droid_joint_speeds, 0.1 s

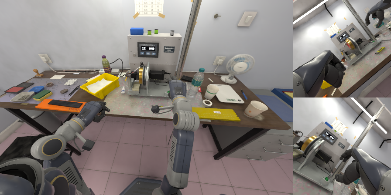R joints -69 32 53 121 -23 -48 -11, 548 -77 946, 78 3 -63, 63 4 78, 50, tips 15 14 124, 24 79 125, 6 80 125, -10 40 66, -22 39 59. L joints 28 -2 12 141 56 -77 -33, 410 236 887, 64 -18 -74, -72 19 -67, 0, tips 21 -44 80, 18 -48 125, 6 -44 75, -10 -40 66, -22 -39 60. Torso joints 405. Base. Head 6 43. Camera 115 9 1271, 73 7 -68, 10 -100 0

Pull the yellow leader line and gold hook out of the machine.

[-0.48, -0.63, 0.26, 0.65, 0.03, -0.31, 0.41, 0.48, 0.000, 0.000, 0.000, 0.000, 0.000, 0.000, 0.000, 0.000, 0.000, 0.000, 0.000, 0.000, 0.000, 0.000, 0.000, 0.00, 0.00, 0.00, 0.00, 0.00, 0.00, -0.01, 1.00, 0.000, 0.000, 0.000, 0.000, 0.000, 0.000, 0.000, 0.000, 0.000, 0.000, 0.000, 0.000, 0.000, 0.000, 0.000, 0.001, 0.000, 0.000, 0.00, 0.00, 0.00]
